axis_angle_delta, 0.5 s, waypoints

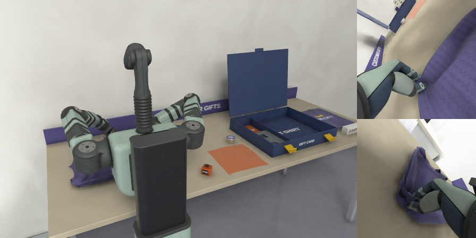R 344 -1 19, 0 1 -100, 35 94 1, 2, tips 12 26 105, 18 41 105, 4 41 105, -11 40 103. L 551 -7 19, 0 1 -100, 0 100 1, 3, tips 13 -25 104, 18 -41 105, 5 -41 105, -11 -40 103. Base. Camera -845 265 813, 84 -38 -40, -42 -91 -1

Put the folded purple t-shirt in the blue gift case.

right position: -0.1 -0.1 0.5; rotation: -0.22 0.93 0.29 0.3; gripper: 0.0; thumb: 0.4 3.4 -1.6; index: -0.2 -1.8 -0.9; middle: 0.0 -0.8 -0.4; ring: 0.0 -0.1 -0.1
left position: 0.1 0.2 0.4; rotation: 0.40 0.84 0.37 0.2; gripper: 0.0; thumb: 0.4 -3.2 -1.4; index: -0.2 1.9 -1.0; middle: -0.1 0.9 -0.5; ring: 0.0 0.1 -0.1
base: 0.0 0.0 0.0
